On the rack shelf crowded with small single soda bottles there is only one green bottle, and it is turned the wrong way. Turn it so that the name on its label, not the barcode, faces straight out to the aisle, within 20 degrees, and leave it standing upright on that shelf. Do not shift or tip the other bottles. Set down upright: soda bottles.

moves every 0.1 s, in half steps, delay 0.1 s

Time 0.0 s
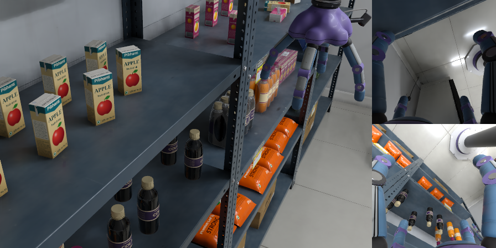C531 R576602470500600500453500412196t500390679i609500679m500609679r391500679 L468693313500600500507500600195t500610679i610500679m500390679r390500679

hold
Ri503500499r497500499
Ri513500494r487500494
Ri523500489r477500489
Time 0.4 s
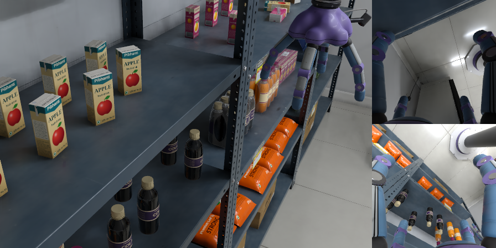C531 R576602470500600500453500412196t500390679i611500678m500609679r389500678 L468693313500600500507500600195t500610679i610500679m500390679r390500679

Ri526500486r474500486
Ri522500486r478500486
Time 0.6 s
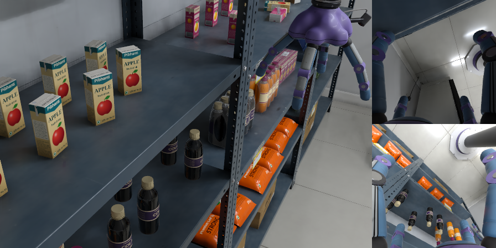C531 R576602470500600500453500412196t500390679i626500672m500609679r374500672 L468693313500600500507500600195t500610679i610500679m500390679r390500679

Ri515500489r485500489
hold
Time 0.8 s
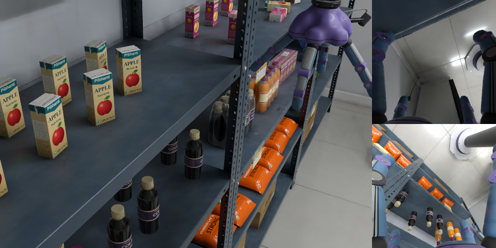C531 R576602470500600500453500412196t500390679i640500663m500609679r360500663 L468693313500600500507500600195t500610679i610500679m500390679r390500679

Ri504500496r496500496
Rt500501500m500499500
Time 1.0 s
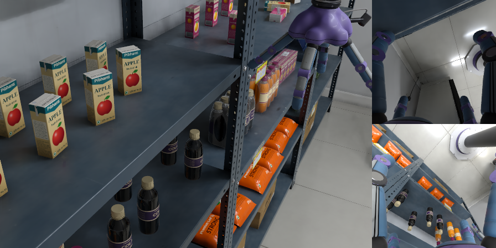C531 R576602470500600500453500412196t500390679i644500659m500609679r356500659 L468693313500600500507500600195t500610679i610500679m500390679r390500679

R500502494496502498500t500512500m500488500
R499506484490506493500
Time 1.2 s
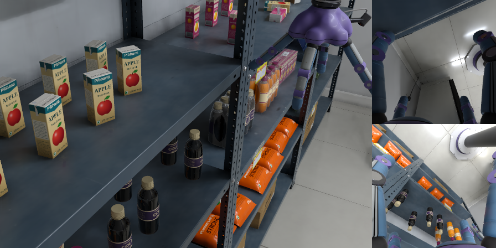C531 R576602470500600500453500412196t500391679i642500661m500608679r358500661 L468693313500600500507500600195t500610679i610500679m500390679r390500679

R494512467483510491500t500510500m500489500
R490520453475516488500t500506499m500490499
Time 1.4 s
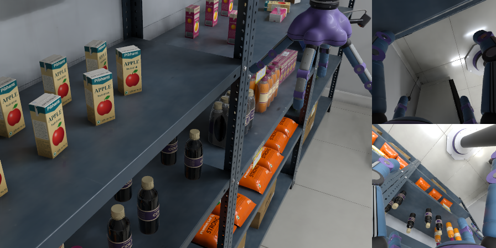C531 R576602468502600497451498413180t500400679i641500662m500599679r359500662 L468693313500600500507500600195t500610679i610500679m500390679r390500679

R477530438465520487500t500505500m500489500
R460540425459522489500t500506500m500489500
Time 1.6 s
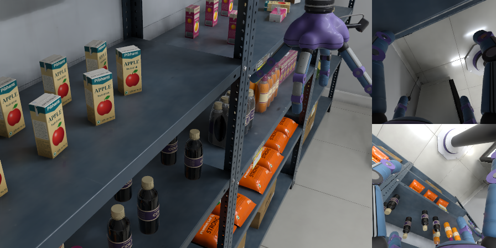C531 R575605462507599486445492417167t500405679i641500662m500592679r359500662 L468693313500600500507500600195t500610679i610500679m500390679r390500679

R446548418458524493500t500507500m500488500
R440554421460526497500t500508500m500489500
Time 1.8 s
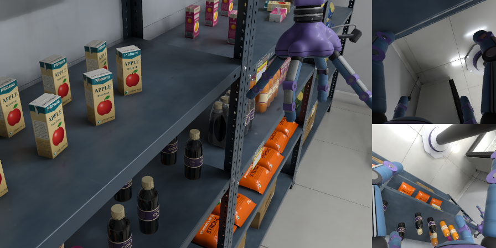C531 R570610453510595471438483424157t500409679i641500662m500586679r359500662 L468693313500600500507500600195t500610679i610500679m500390679r390500679

R433558429462526503500t500508500m500489500
R431560435461528507500t500508500m500488500
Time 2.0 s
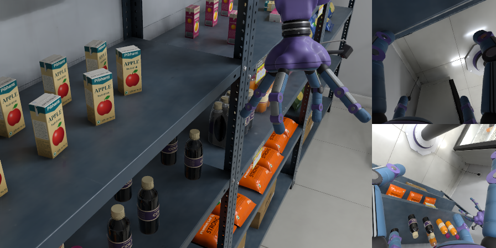C531 R564615445508590458431474433145t500414679i641500662m500578679r359500662 L468693313500600500507500600195t500610679i610500679m500390679r390500679

R428564438461532509500t500508500m500488500
R428568444461536509500t500508500m500488500
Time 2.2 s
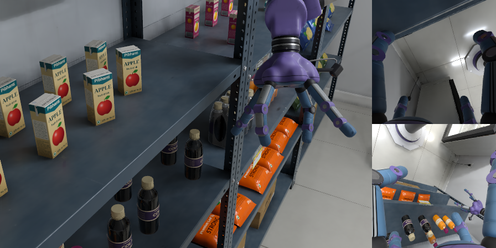C531 R557621437501584446425465444133t500419679i641500662m500571679r359500662 L468693313500600500507500600195t500610679i610500679m500390679r390500679

R429570453459538511500t500508500m500488500
R433570461457542513500t500508500m500488500
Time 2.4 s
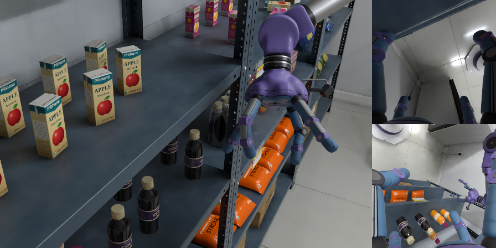C531 R549628432492576435420456459121t500424679i641500662m500564679r359500662 L468693313500600500507500600195t500610679i610500679m500390679r390500679

R442564476459542511500t500511500m500488500
R451556486463542509500t500512500m500487500
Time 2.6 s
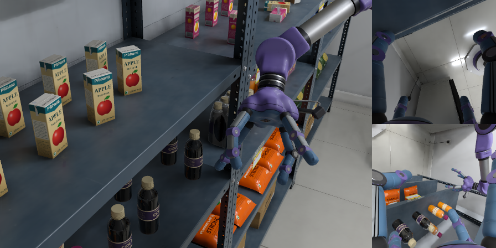C531 R542635428479565427417448478109t500429679i641500662m500557679r359500662 L468693313500600500507500600195t500610679i610500679m500390679r390500679

R459550491465540509500t500512500m500487500
R468542498469536510500t500512500m500487500
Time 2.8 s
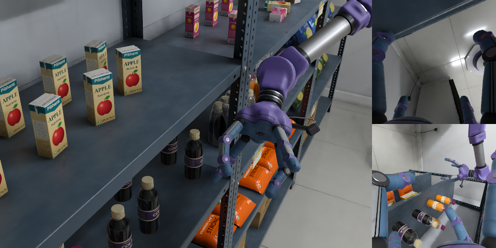C531 R537640427467554423417445497093t500437679i641500662m500550679r359500662 L468694313500600500507500600195t500610679i610500679m500390679r390500679

R472538502473534508500t500512500m500487500
R478532504475532506500t500512500m500494500
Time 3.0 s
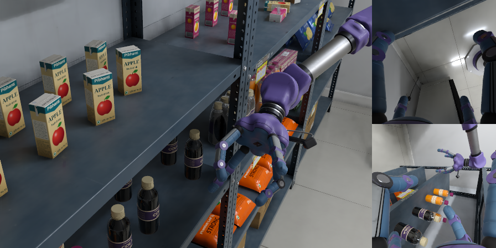C531 R533644427456545422419443513078t500445679i641500662m500542679r359500662 L468693313500600500507500600195t500610679i610500679m500390679r390500679

R484526505480526502500t500512500m500494500
R488518505486520501500t500512500
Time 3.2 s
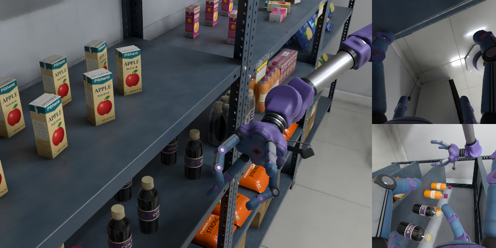C531 R531647427447537424422443527065t500453679i641500662m500537679r359500662 L468693313500600500507500600195t500610679i610500679m500390679r390500679

R490514503488518501500t500509500m500498500
R492516505488518503500t500506498i504500497m500489496r496500497
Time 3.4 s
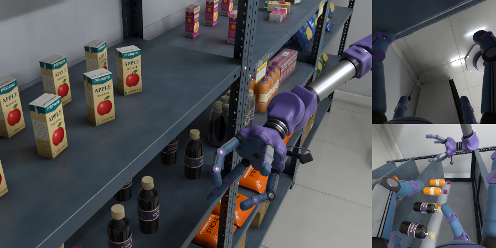C531 R530649428442534426424445535055t500460679i641500662m500535679r359500662 L468693313500600500507500600195t500610679i610500679m500390679r390500679

R493518508488520503500t500503500i505500496m500499500r495500496
R493518510486524501500t500505498i504500497m500492497r496500497
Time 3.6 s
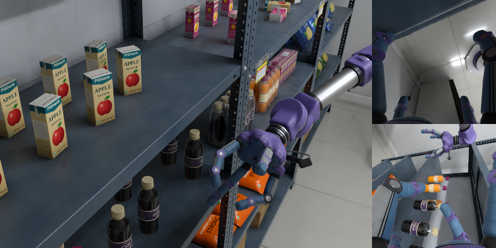C531 R529650429436529429428446542047t500464678i643500661m500531678r357500661 L468693313500600500507500600195t500610679i610500679m500390679r390500679

R493520514482528501500t500500501i502500498m500504501r498500498
R493524516480532500500t500501501
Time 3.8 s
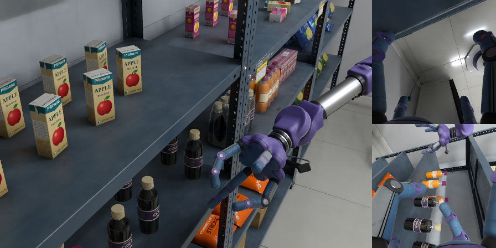C531 R528652430430525433432448552044t500466678i645500659m500529677r355500659 L468693313500600500507500600195t500610679i610500679m500390679r390500679

R493524517478538498500t500500501
R494524522476542498500
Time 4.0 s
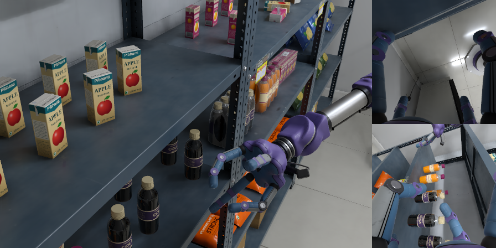C531 R527654432422520440439452563047t500465679i645500658m500532678r355500658 L468693313500600500507500600195t500610679i610500679m500390679r390500679

R496524526476544496500
R498520528476544494500
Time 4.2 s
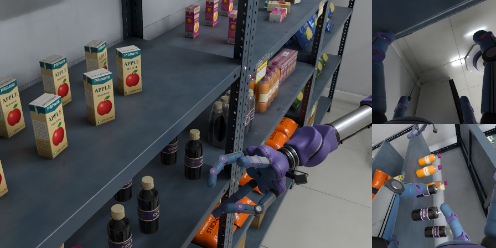C531 R526656434416517448447457573048t500466679i646500658m500533678r354500658 L468693313500600500507500600195t500610679i610500679m500390679r390500679

R500518528478544494500
R502518530479544492500
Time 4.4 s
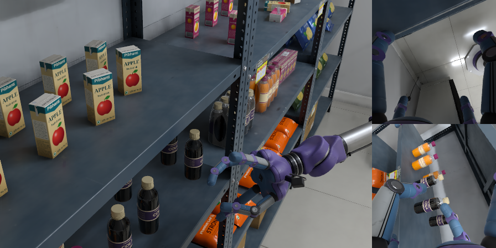C531 R525659438408514464462467586048t500466679i646500658m500533678r354500658 L468693313500600500507500600195t500610679i610500679m500390679r390500679

R501516534479544490500
R499512540481546489500
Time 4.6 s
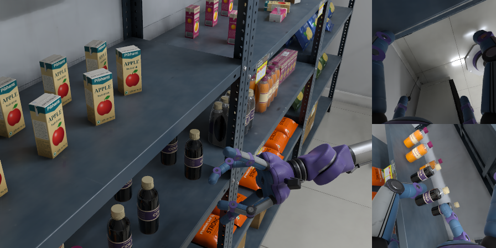C531 R525661442403515478475475594048t500466679i646500658m500533678r354500658 L468693313500600500507500600195t500610679i610500679m500390679r390500679

R497510546481548489500
R494508550481550489500
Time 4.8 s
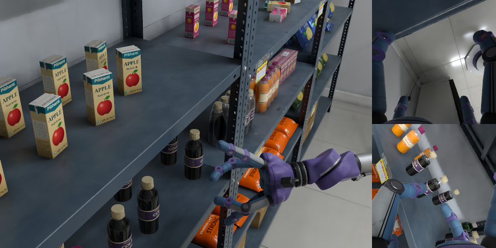C531 R525662447402518494491482598048t500466679i646500658m500533678r354500658 L468693313500600500507500600195t500610679i610500679m500390679r390500679

R488506555481550487500
R480502555483550485500
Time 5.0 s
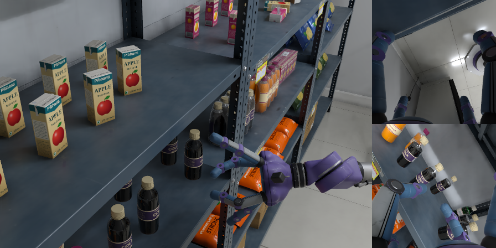C531 R524663453403522510508490599048t500466679i646500658m500533678r354500658 L468693313500600500507500600195t500610679i610500679m500390679r390500679

R470496550483548483500
R461490541483546483500
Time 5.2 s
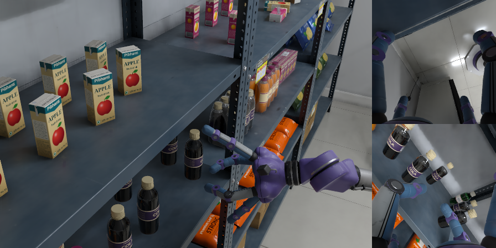C531 R522664459407529525524495597048t500466679i646500658m500533678r354500658 L468693313500600500507500600195t500610679i610500679m500390679r390500679

R456484531487538485500
R454478519491530487500
